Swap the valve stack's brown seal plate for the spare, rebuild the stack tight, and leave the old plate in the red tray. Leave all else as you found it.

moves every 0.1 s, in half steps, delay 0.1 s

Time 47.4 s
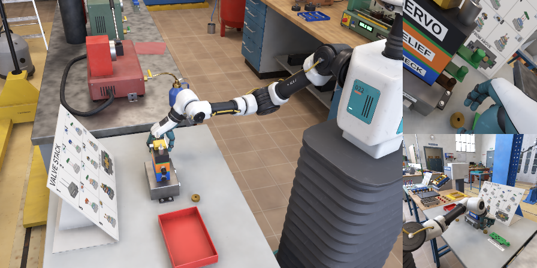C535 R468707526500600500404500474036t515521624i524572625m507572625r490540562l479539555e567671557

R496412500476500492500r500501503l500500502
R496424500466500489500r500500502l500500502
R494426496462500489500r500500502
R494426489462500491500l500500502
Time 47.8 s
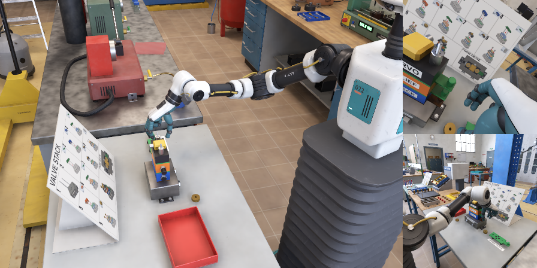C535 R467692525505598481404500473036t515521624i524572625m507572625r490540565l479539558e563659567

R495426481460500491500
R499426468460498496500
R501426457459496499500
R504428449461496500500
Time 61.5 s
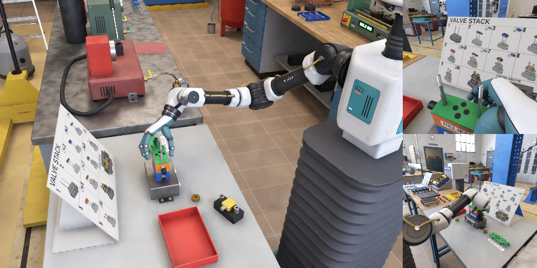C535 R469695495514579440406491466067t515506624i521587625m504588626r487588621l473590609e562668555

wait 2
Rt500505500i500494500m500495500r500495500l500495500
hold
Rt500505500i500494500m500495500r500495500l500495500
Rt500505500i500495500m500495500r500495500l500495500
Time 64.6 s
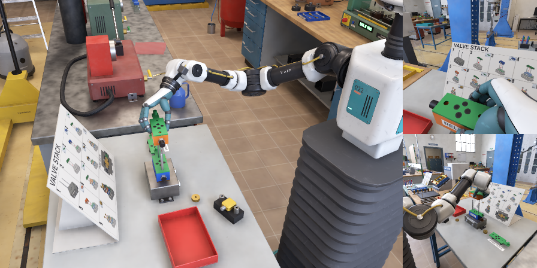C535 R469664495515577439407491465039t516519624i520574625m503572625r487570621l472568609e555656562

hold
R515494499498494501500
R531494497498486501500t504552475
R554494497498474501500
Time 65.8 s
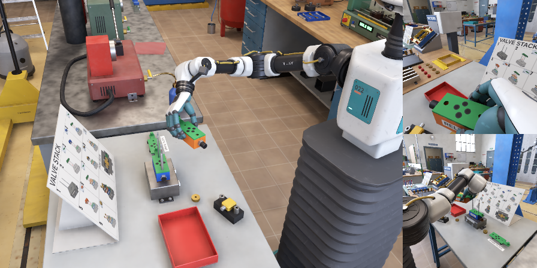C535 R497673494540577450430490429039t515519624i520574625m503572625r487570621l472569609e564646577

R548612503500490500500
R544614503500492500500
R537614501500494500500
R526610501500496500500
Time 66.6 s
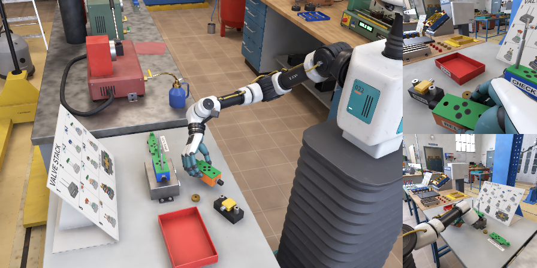C535 R508714495544576453436490424039t515519624i520574625m504572625r487570621l471569610e575669567

R502526499l501498499
R502512499
hold
R502500499
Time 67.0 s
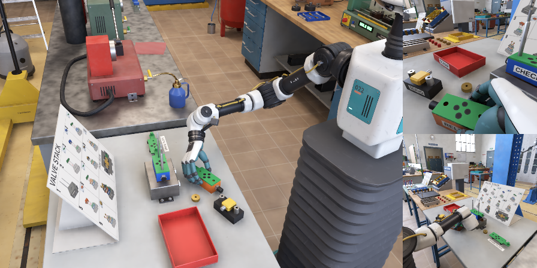C535 R509719495544577453436489424039t515519624i520574625m504572625r488570621l472569609e575671564

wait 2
R502502499t500530492i501484497m500491498r500497499l500499500
Rt499500500i500499500m500499500r500500501l499500500
Rt500498500i500502500m500502500r500502500l500502500
Rt500496500i499504500m500504500r500505500l500505500
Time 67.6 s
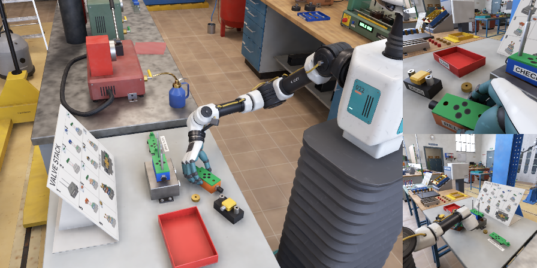C535 R509719495543577453436489424042t515516625i521574626m504573626r488570621l472569609e575671564

Rt500490499i500510500m500511500r500510500l500512500
Rt500484498i500518499m500517499r499521500l499522499
Rt500490499i501512499m500511499r499522500
Rt500497500i501503500r499520500l500510499
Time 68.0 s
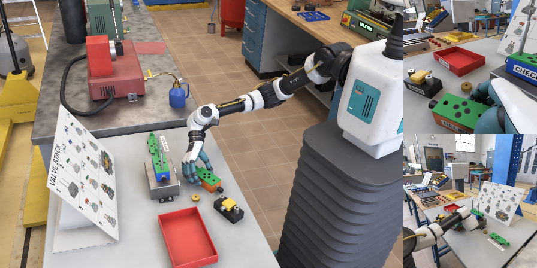C535 R509720495544577453436490424067t515505624i520588625m504586626r488584621l472586609e575671564

Rt500503501r499511499l501501500
Rr499502500l501498501
R501496497r500492501
Rr500490501
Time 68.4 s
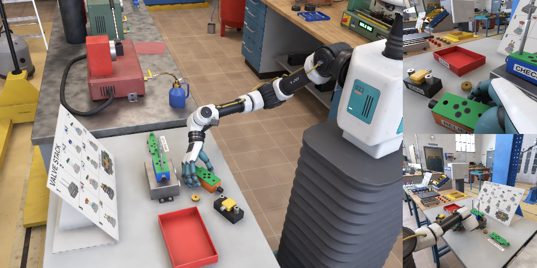C535 R509720495544577453436490424067t515505624i521588626m504588625r487598621l473591609e575671564

R497490503r501491501
R491478510r500494500
R480462520
R474448527r500499500
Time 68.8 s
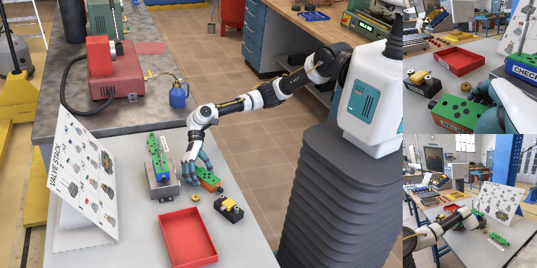C535 R507718496544577453436490424067t515506624i521588626m504588625r488587622l473590609e574669566

R467440536r500501500
R462436540502502499500
R451434546506510500500
R442432550511520500500
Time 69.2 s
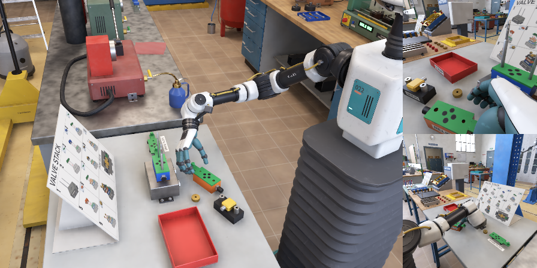C535 R501707503543577453435490424067t515506624i521588626m504588625r488588621l473590609e568660570

R433430555515526501500
R431432556515528501500
R429436549513530501500
R428444531510532503500
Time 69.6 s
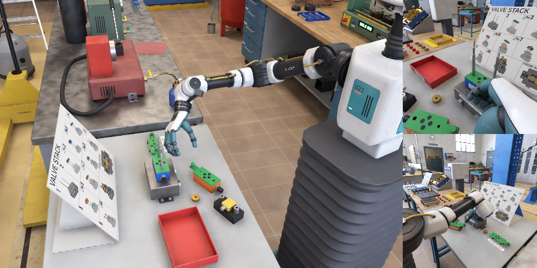C535 R488695513536581454424497435067t515506624i521587626m504588625r488588621l473590609e564650575

R428454508501534504500
R430466484493534505500
R440484465488532507500
R449500451488530507500
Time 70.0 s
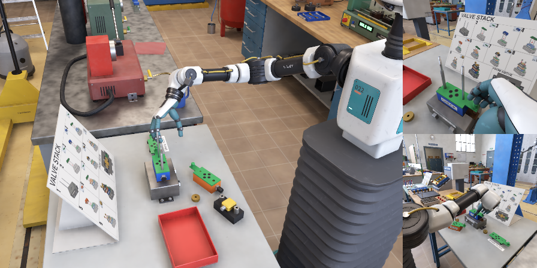C535 R474688514524582447412495453067t515506624i521587626m504588625r488588621l473590609e561653570

R467526442489524504500
R487552432
R505568434
R512566442
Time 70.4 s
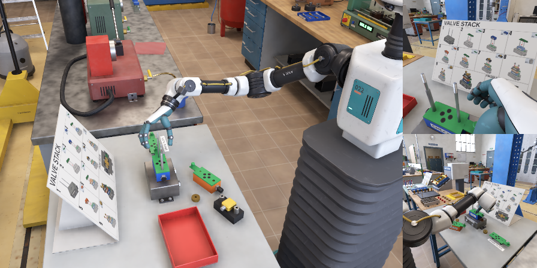C535 R467694503515578440407491465067t515506624i521587626m504588625r488588621l473590609e561665559

R511550455
R509538467501502502500
R507524478
R507512489
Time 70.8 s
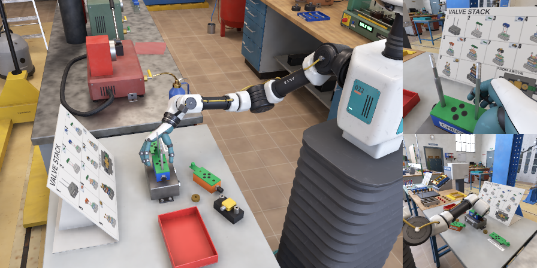C535 R469704495514579440407490466067t515506624i521587626m504588625r488588621l473590609e563671552

hold
hold
hold
Rt500505500i500496500m500495500r500495500l500495500
hold
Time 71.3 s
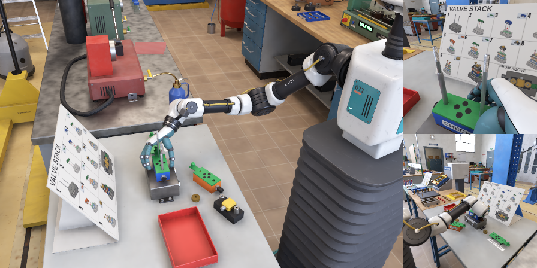C535 R469705495513579440406490466066t515506624i521587626m504587625r488587621l473589609e563671552

Ri500496500m500495500r500495500l500495500
Rt500504500i500496500m500495500r500495500l500495500
Rt500504500i500495500m500495500r500495500l500495500
Rt500504500i500495500m500495500r500495500l500495500
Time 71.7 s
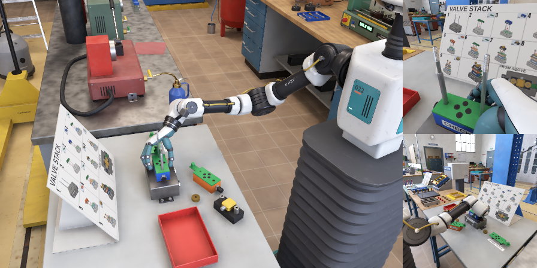C535 R469705495513579440406490466054t515512624i521581626m504580625r488580621l473581609e563671552

Rt500504500i500495500m500495500r500495500l499495500
Rt500504500i500495500m500495500r500495500l499495500
Rt499504500i500494500m500496500r500495500l500495500
Rt499504500i500494500m500496500r500495500l500495500
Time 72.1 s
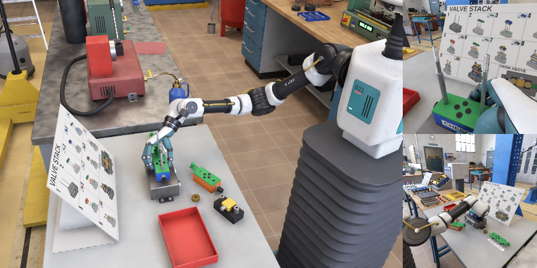C535 R469705495513579440406490466044t515516624i521576626m504575625r488574622l472575609e563671552

Rt500499500i500499500m500496500r500495500l500495500
Rt500502499i500498499m500501500l500497500
Rt501522495i499488497m500496498
Rt504543486i499477494m500491497r500495499
Rt506554475i499470490m501485495r500493498
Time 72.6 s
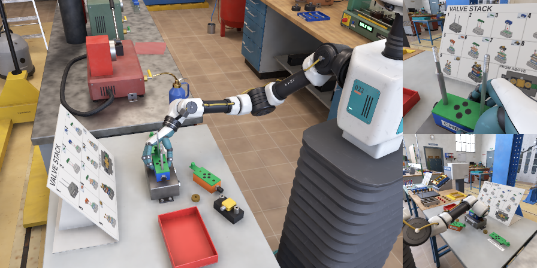C535 R469705495513579440407490466041t515518624i521574625m504573624r487571622l473571609e563671552

Rt506552476r501492498
Rt506552475i499468489m501484495l500498500
hold
R502490499500498500500t505551475
R502478499497498499500
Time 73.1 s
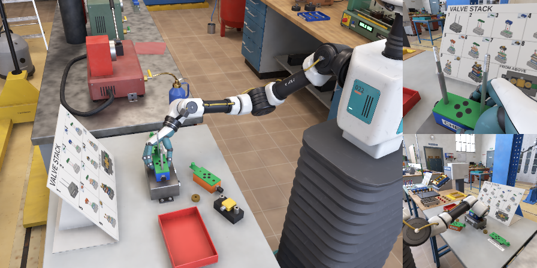C535 R469705495514579440407490465039t516520624i518574625m504573625r488571622l472570609e563671552

R500464500496498500500l500497500
R500448500496498500500
R503436501
R502424499r500492498l500501500
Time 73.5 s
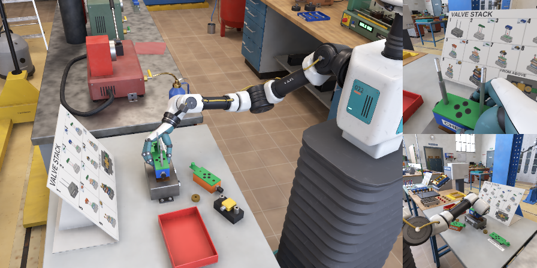C535 R469698495515577439407490464039t516519624i518574625m504572625r488570622l472568609e562669555

R502416499
R503410501
R503410501t504552475l500498500
R503410501
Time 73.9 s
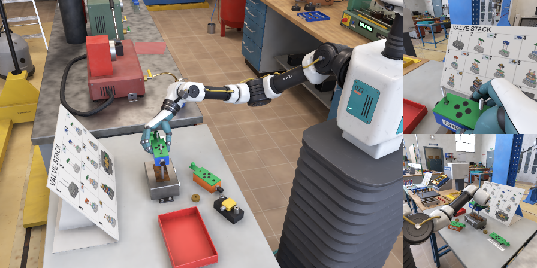C535 R469683495515577439407490464039t516519624i518574625m504572625r487570621l472569609e560663559

R503414501
R503416501l501500500
R503422501
R503434501
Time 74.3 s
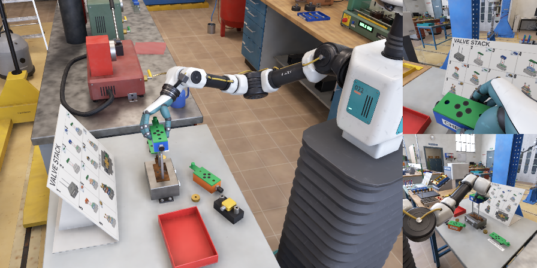C535 R469669495515577439407490464039t516519624i518574625m504572625r487570622l473569609e557658562

R504454499t503552475l499499500
R504476499
hold
hold
